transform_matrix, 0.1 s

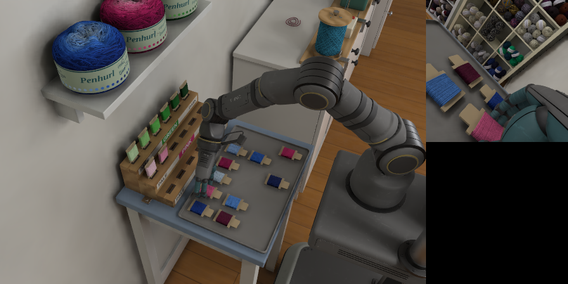R 471 143 24, -5 3 -100, -1 100 3, 30, tips 13 19 104, 17 61 105, 4 61 105. Base. Camera 184 726 922, 28 -61 -74, -91 -42 0
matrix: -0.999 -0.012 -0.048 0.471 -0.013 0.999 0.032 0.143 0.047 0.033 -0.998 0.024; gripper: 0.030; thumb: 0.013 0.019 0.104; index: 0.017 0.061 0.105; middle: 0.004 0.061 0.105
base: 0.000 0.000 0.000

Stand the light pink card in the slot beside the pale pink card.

matrix: -0.989 -0.001 0.145 0.480 0.004 0.999 0.032 0.134 -0.145 0.032 -0.989 0.058; gripper: 0.015; thumb: 0.013 0.029 0.102; index: 0.017 0.054 0.103; middle: 0.004 0.057 0.104
